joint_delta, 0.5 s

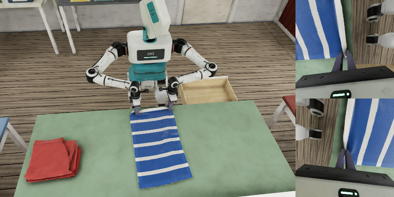R joints 86 39 -94 112 81 -82 -20, 424 -132 818, 7 2 -100, 100 6 7, 6. L joints 81 38 -90 115 78 -87 -9, 407 125 817, 6 -1 -100, -100 -6 -6, 14. Torso joints 303. Base. Camera 1432 -175 2125, -65 8 -75, 11 99 1

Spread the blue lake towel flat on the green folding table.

R498507500526496497519534 L497507500526496497520525 B500500500
